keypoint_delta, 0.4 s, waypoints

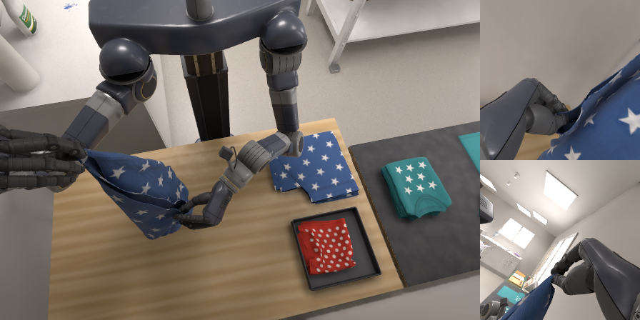R -237 375 174, 82 51 27, 48 -86 16, 0, tips 15 41 125, 22 52 126, 9 53 127, -13 47 122, -28 49 109. L -140 699 154, -93 35 -13, -11 9 99, 0, tips 15 -41 124, 22 -51 126, 4 -47 126, -13 -47 122, -28 -49 110. Base. Camera 1852, 1 92 40, 100 -1 0

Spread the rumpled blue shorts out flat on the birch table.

R481494505503508461505508457t505541475i496475487m496486492r500501500l500500500 L534457505518537499517531491t506459475i496525487m501512493r500499500l501499500 B499500500
